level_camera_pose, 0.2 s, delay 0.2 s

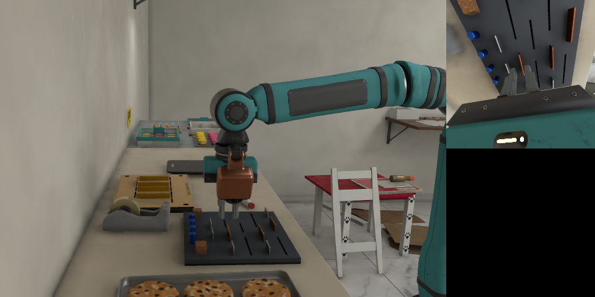R 21 335 927, 0 100 1, 100 0 9, 18. Base. Camera 404, 1 20 98, 100 -3 0
R505584482500600501600500509018 B500500500

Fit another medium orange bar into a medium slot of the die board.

R506586481500600500600500510018
